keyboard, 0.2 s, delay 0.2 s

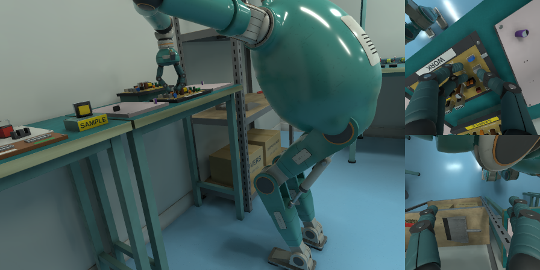R 370 -87 1349, 15 98 -10, -62 1 -78, 126, tips 0 -75 146, 12 74 147, -12 74 147. L -134 95 998, -1 100 0, -94 -1 -34, 19, tips 0 16 145, 12 -24 147, -12 -15 147. Base. Camera 949, -4 29 96, 99 12 0

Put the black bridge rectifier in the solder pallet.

L> a40 r1 s35 q22 x7 thumb 0 3 1 index 0 5 1 middle 0 -1 1
